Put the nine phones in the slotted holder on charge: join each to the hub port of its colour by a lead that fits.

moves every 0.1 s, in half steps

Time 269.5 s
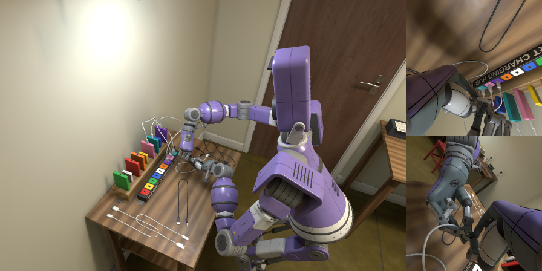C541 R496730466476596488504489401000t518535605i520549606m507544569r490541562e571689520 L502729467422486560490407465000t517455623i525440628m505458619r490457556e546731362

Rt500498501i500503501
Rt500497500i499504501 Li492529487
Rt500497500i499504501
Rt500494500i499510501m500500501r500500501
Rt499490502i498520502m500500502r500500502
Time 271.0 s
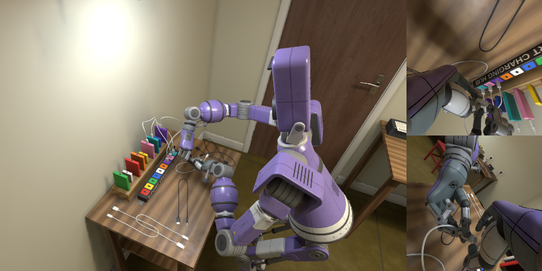C541 R496728466476596488504489401017t517525606i517569607m507544574r490541566e571688520 L502728467422486561490407465000t516455623i525442628m505458619r490457556e546731362

R495476497512504492500
R492486494525508487500
R493496490536512481500
R489498484545516477500
R489500484549516474500
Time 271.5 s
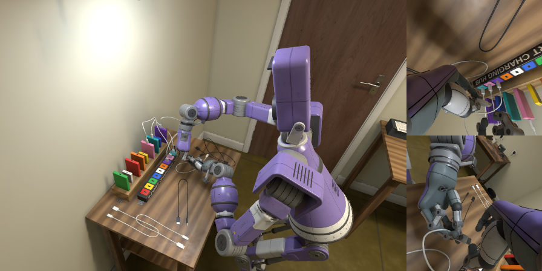C541 R494725465489598514496513401017t517525606i517569607m507544574r490541566e562680515 L502728467422486560490407465000t516455623i525442628m505458619r490457556e546731362

R487500485549516474500e435450439
R488502487545516477500e440456434
R491502490538512481500
R494500493525508487500
R497500497513504494500
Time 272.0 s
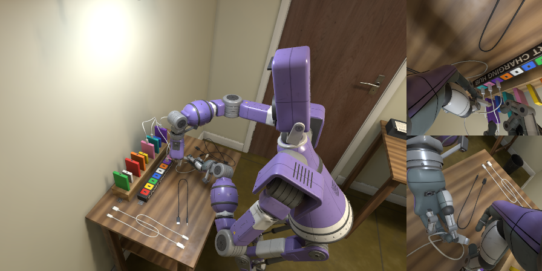C541 R493725464510588547491548413017t517525606i517569607m507544574r490541566e549671500 L502728466422486560490407465000t516455623i525442628m505458619r490457556e546731362

R498500499506502498500
hold
hold
R504502501493496506500
R507502504487492512500
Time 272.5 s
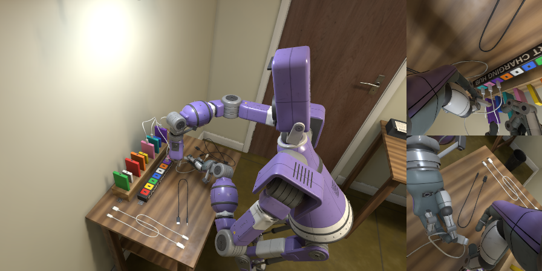C541 R492725464511586549490550414017t517525606i517569607m507544574r490541566e549671500 L502728467422486560490407465000t516455623i525442628m505458619r490457556e546731362

R510504507481486520500
R511504509477482527500
R511506509475480530500
R511506509475480528500
R510510507481486520500
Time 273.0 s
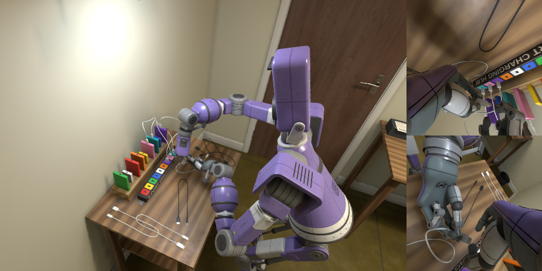C541 R494726465484594530496530405017t517525606i517569607m507544574r490541566e560677514 L502728467422486561490407465000t516455623i525442628m505458619r490457556e546731362

R510516507487490514500
R508520506
R506520507497498503500i500498501
R503514503t500502501i501496501
Ri501495500
